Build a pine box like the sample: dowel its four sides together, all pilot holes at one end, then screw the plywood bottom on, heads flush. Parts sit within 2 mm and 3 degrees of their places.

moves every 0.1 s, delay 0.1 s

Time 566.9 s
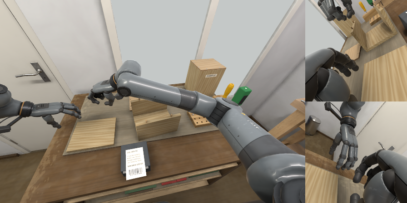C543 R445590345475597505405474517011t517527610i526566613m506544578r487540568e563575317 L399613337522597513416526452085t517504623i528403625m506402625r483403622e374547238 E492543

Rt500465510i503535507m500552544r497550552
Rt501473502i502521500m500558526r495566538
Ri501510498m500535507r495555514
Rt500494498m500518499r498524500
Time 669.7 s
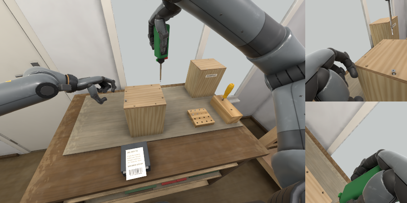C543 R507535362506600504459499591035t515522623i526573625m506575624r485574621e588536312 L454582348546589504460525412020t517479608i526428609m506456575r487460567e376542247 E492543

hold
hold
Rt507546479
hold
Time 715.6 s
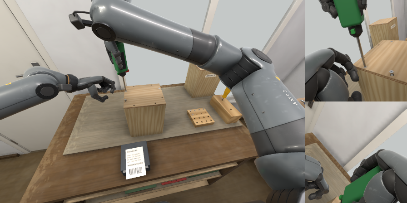C543 R467546357501600506457495590035t509520622i526570624m506574624r485575621e561537321 L454582348546588504460526412008t517470607i525436609m506456575r487460566e375549249 E492543

hold
hold
hold
hold
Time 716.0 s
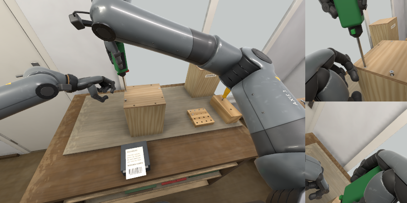C543 R467546357501600506457495590035t509520622i526569624m506574624r485576621e561537321 L454582348546588504460526412008t517470607i525436609m506456575r487460566e375549249 E492543

hold
R501508502
R500499501
R500490500
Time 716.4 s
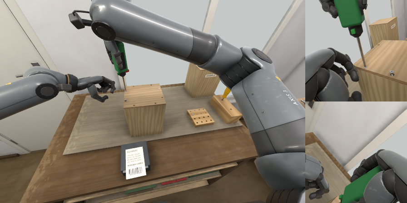C543 R467546357501600505457496590035t510521623i526570624m506574624r485576621e561536320 L454582348546588504460525412008t517470607i525436609m506456575r487460566e375549248 E492543

R500479498
R501466493
R502461489t509548479e494479495
R502471484e498482495
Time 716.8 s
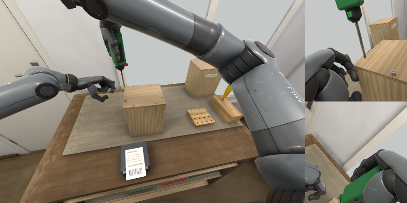C543 R468536355501600503458497591035t512520623i526570624m506574624r485574621e558532319 L454582348546588504460525412008t517470607i525436609m506456575r487460566e375549248 E492543

R503484480
R505496474
R506503470
R504512476
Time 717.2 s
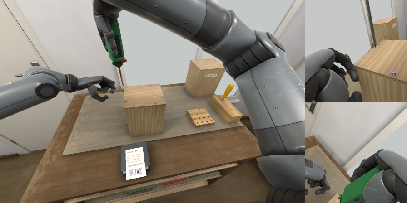C543 R469531345501600503459497591035t511520623i526570624m506574624r485574621e559527317 L454582348547588504460525412008t517470607i525436609m506456575r487460566e375549247 E492543

R502519485
R501521493t508547479
R500517498
R500510499
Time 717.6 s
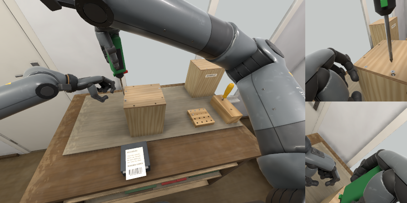C543 R470539339501600504459497591035t511520623i526570624m506574624r485575621e562531318 L454582348547588504460525412008t517470607i525436609m506456575r487460566e375549248 E492543

hold
hold
hold
R500502500
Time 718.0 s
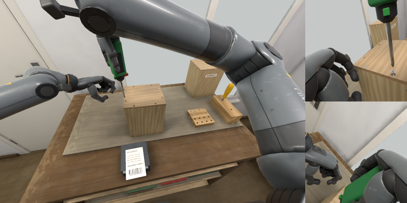C543 R470541339501600503459497591035t510520623i526570624m506574624r485575621e563533319 L454582348546588504460525412008t517470607i525436609m506456575r487460566e375549248 E492543

R500506501
R501506501
R501504500
R500504499
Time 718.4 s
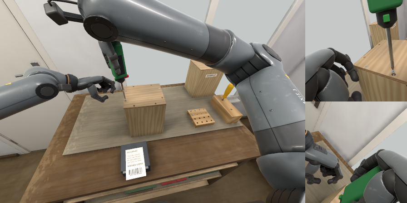C543 R470543340501600503459497591035t510520623i526570624m506574624r485575621e563534319 L454582348546588504460525412008t517470607i525436609m506456575r487460566e375549248 E492543

R500504499
R500505499
R500507500
R500509501
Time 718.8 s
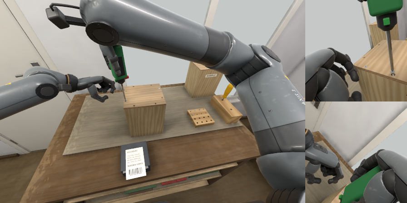C543 R470544340501600504459497591035t510520623i526570624m506574624r485575621e563535319 L454582348546588504460525412008t517470607i525436609m506456575r487460566e375549248 E492543

R500512501
R500512501t508547480
R501513502
R501515502t514547480r501493499
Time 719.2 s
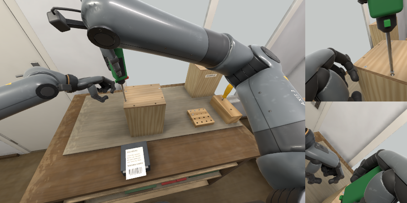C543 R470545340500600505458496591035t507520622i526569624m506574624r485576621e564535320 L454582348546588504460525412008t517470607i525436609m506456575r487460566e375549248 E492543

R501516503
hold
hold
R500516503
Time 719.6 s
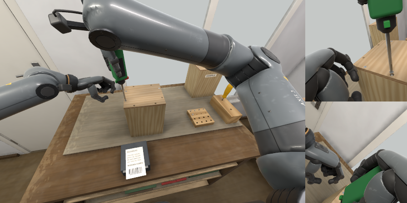C543 R470545340500600506458495590035t509520622i526569624m506574624r485576621e564535320 L454582348546588504460525412008t517470607i525436609m506456575r487460566e375549249 E492543

hold
R501516503
hold
R500516503
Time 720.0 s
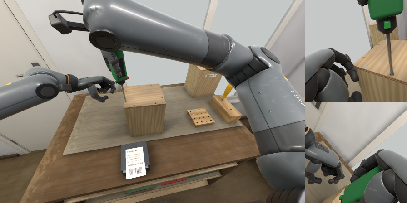C543 R470545340500600506457495590035t509520622i526569624m506574624r485576621e564536320 L454582348546588504460525412008t517470607i525436609m506456575r487460566e375549249 E492543

R500516503
hold
R501516503
hold
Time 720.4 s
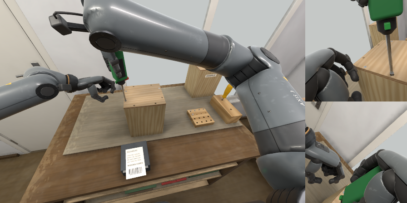C543 R470545340501600506457495590035t508520622i526569624m506574624r485576621e564536320 L454582348546588504460525412008t517470607i525436609m506456575r487460566e375549249 E492543

R501516503
hold
R500516504
R500516504
